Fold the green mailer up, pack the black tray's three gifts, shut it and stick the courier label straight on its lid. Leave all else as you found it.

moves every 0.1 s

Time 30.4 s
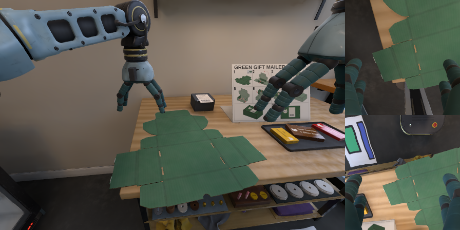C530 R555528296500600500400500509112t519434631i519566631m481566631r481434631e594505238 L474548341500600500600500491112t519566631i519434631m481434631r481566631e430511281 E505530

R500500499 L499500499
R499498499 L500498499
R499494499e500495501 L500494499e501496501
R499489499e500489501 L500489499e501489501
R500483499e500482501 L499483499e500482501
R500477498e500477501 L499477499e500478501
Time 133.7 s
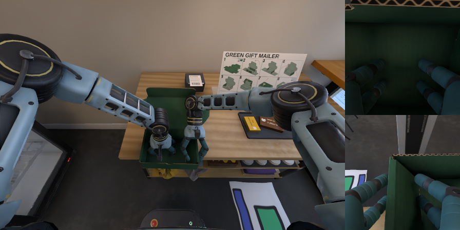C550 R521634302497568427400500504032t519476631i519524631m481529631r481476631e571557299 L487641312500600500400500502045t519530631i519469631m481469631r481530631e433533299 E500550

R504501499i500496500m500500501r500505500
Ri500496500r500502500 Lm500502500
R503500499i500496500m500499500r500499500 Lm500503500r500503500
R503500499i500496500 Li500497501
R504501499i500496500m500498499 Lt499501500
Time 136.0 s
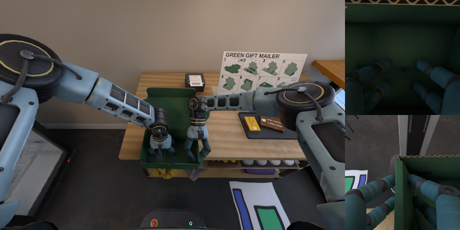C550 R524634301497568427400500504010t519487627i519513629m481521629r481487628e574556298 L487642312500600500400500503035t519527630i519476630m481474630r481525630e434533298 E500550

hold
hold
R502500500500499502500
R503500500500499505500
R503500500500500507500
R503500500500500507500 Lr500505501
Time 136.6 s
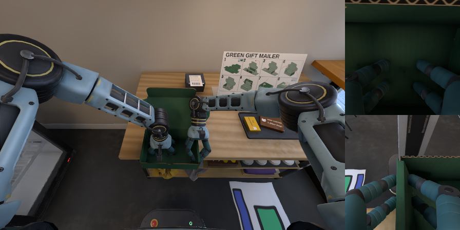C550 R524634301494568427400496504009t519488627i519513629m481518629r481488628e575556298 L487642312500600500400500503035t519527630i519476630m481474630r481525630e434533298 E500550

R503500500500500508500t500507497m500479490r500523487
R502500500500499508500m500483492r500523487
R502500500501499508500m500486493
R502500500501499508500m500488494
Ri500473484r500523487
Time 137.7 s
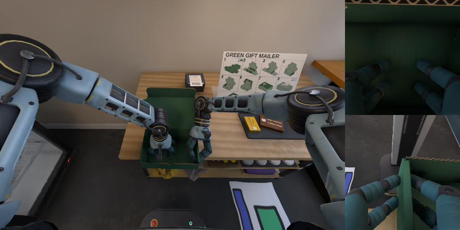C550 R524634301486567427401484505005t519491626i519512629m481511627r481489628e580557297 L487642312500600500400500503036t519527630i519476630m481474630r481526630e434533298 E500550

R499501500500499492500t500497501i500483491m500501500r500513494
R499502500500498489500t500495502i500485493m500504501r500510496
R498503500500498488500t500495502i500488495m500505502r500508497
R499505500500499491500t500497501i500490496m500501500r500506498
R500507500i500492497r500505499
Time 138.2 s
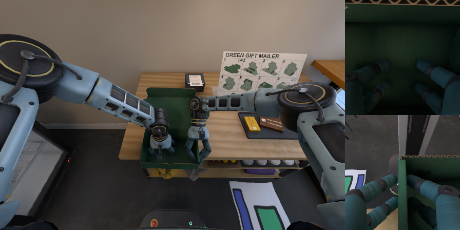C550 R524635301497568427400499504009t519485628i519511628m481515628r481489627e574557298 L487642312500600500400500503036t519528630i519476630m481474630r481526630e434533299 E500550

R501509500t500499500i500494498m500501500r500504499
Rt500498500r500503499
R500500500500500500500m500502501 L500500500500500500500
hold
Rm500501500
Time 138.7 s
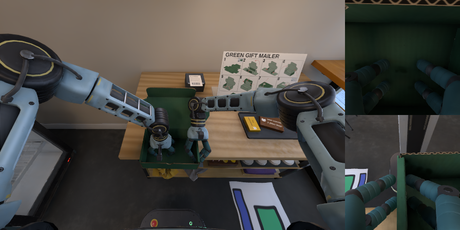C550 R524635301497570428400500505011t519483628i519511628m481516628r481488628e574556298 L487641312499600500400499503038t519528631i519474630m481474630r481528630e434533298 E500550

Rt500505500i500489497m500496499r500508498 Li500497501
hold
Ri500490497
hold
R501504498m500499500
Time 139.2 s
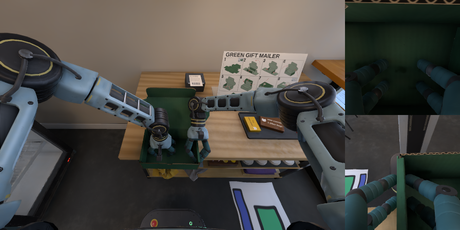C550 R524635301497569428400501505007t519487629i519510629m481513628r481489629e574556298 L487641311500600500400500503040t519528631i519473631m481472631r481529631e434533298 E500550

R502508498498499501500
R503512497
R504515497 L500501500
R505516497497499500500
hold
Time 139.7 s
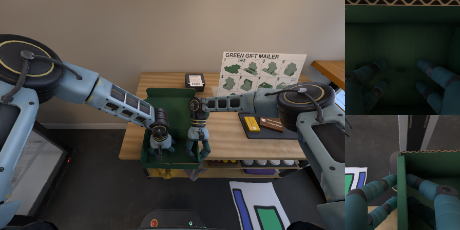C550 R525637302497571430400500504007t519487629i519511630m481513628r481489629e575557299 L487642312500600500400500502041t519529631i519471631m481471631r481529631e434533299 E500550

Ri500491496r500507498
Rm500499500
Ri500490496
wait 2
R503509495t500502499i500487494m500495498r500510496 L501504501
R502505495t500509496i500477488m500485493r500519490 L500506501500501500500
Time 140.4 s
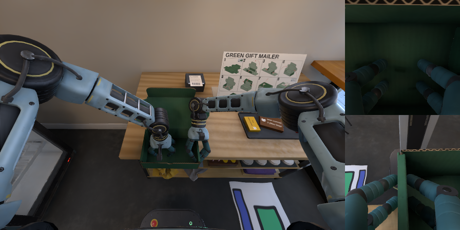C550 R525637303497572431400500504007t519488628i519511630m481513628r481490629e575556299 L487641312500600500400500503041t519529631i519472631m481472631r481529631e434534299 E500550

R502502496492499500500t500512494i500472484m500480490r500524486 L500508501
R501499496i500472483r500524485 L500510501
Rm500481490
Rm500484491
hold
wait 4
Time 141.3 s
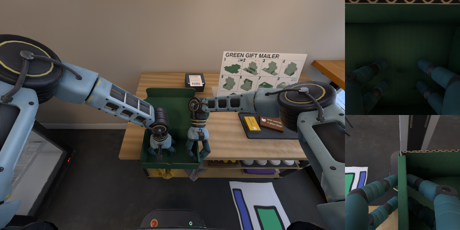C550 R524636302497571430400500504004t519490628i519510629m481511627r481491629e574556298 L487641312500600500400500503041t519530631i519472630m481472630r481530630e434533299 E500550

R500501496t500507497i500477488m500489495r500519490
R500503496t500504498i500481490m500493496r500515492
R501505497t500503499i500484492m500495498r500513494
R501507497t500502499i500485493m500497499r500511495
R501508496t500501500i500487494m500499500r500509496
